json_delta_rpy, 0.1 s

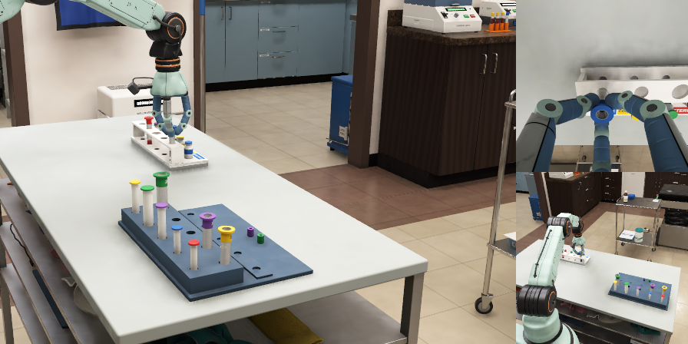R 640 172 94, 4 -2 -100, 53 85 0, 9, tips 0 -12 145, 11 7 145, -11 6 146. Base. Camera 1 -1417 540, 46 83 -31, 88 -48 2

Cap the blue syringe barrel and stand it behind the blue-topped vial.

{"arm": {"position": {"x": -0.1, "y": 0.0, "z": -4.1}, "grip": 0.00}}
